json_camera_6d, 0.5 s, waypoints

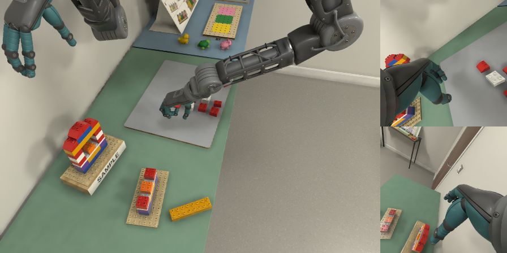R -288 -147 550, 1 64 77, -47 68 -56, 96, tips 15 -12 123, 21 106 124, 4 106 125, -13 107 122. L -46 -41 949, 0 65 76, 98 16 -13, 39, tips 15 -20 124, 24 -74 125, 6 -74 125, -10 -40 66. Base. Camera 800, 0 -64 -77
{"right": {"position": [-0.288, -0.147, 0.550], "rotation": [0.881, 0.360, -0.308, -0.474, 0.676, -0.564], "gripper": 0.096, "thumb": [0.015, -0.012, 0.123], "index": [0.021, 0.106, 0.124], "middle": [0.004, 0.106, 0.125], "ring": [-0.013, 0.107, 0.122]}, "left": {"position": [-0.046, -0.041, 0.949], "rotation": [0.206, -0.745, 0.635, 0.979, 0.158, -0.132], "gripper": 0.039, "thumb": [0.015, -0.020, 0.124], "index": [0.024, -0.074, 0.125], "middle": [0.006, -0.074, 0.125], "ring": [-0.010, -0.040, 0.066]}, "base": [0.000, 0.000, 0.000]}

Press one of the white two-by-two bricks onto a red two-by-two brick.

{"right": {"position": [-0.288, -0.148, 0.550], "rotation": [0.881, 0.360, -0.308, -0.474, 0.676, -0.565], "gripper": 0.096, "thumb": [0.015, -0.012, 0.123], "index": [0.021, 0.106, 0.124], "middle": [0.004, 0.106, 0.125], "ring": [-0.013, 0.107, 0.122]}, "left": {"position": [-0.004, -0.118, 1.051], "rotation": [0.238, -0.739, 0.630, 0.971, 0.181, -0.155], "gripper": 0.039, "thumb": [0.015, -0.019, 0.124], "index": [0.024, -0.074, 0.125], "middle": [0.006, -0.075, 0.125], "ring": [-0.010, -0.040, 0.066]}, "base": [0.000, 0.000, 0.000]}
